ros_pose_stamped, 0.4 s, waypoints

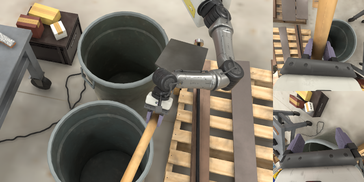R 403 -295 710, 46 -35 -82, -89 -11 -45, 94. L 537 664 961, 42 50 -76, 76 -65 0, 33. Base. Camera 770 1201 2274, -14 -46 -88, -94 34 -3
right_pose: {position: {x: 0.4033, y: -0.2949, z: 0.7103}, orientation: {x: -0.684, y: 0.665, z: -0.297, w: 0.037}}
right_gripper: {position: 0.0940}
left_pose: {position: {x: 0.5372, y: 0.6636, z: 0.9608}, orientation: {x: -0.850, y: -0.394, z: -0.317, w: 0.146}}
left_gripper: {position: 0.0328}
base: {forward: 0.0000, left: 0.0000, turn_left: 0.000}

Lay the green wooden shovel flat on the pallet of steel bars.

right_pose: {position: {x: 0.4050, y: -0.2932, z: 0.7105}, orientation: {x: -0.684, y: 0.665, z: -0.297, w: 0.037}}
left_pose: {position: {x: 0.4679, y: 0.7091, z: 0.8442}, orientation: {x: -0.855, y: -0.397, z: -0.302, w: 0.142}}
left_gripper: {position: 0.0003}
base: {forward: -0.0001, left: 0.0000, turn_left: 0.000}
